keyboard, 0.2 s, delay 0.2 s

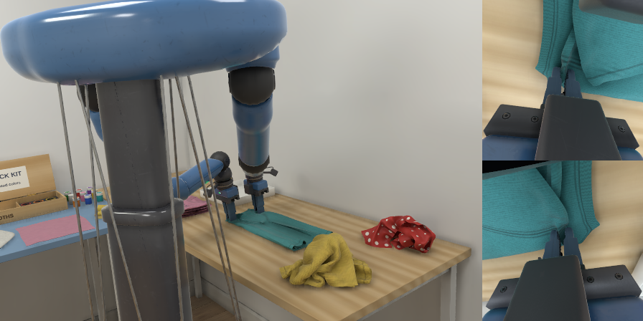R 31 551 1689, 7 100 6, -59 0 81, 10. L -78 549 1619, 11 99 8, 59 0 -81, 10. Base. Camera 1368, -1 20 98, 100 7 0

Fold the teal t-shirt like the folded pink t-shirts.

R> d2 f1 s2 x3 L> d1 s2 x3
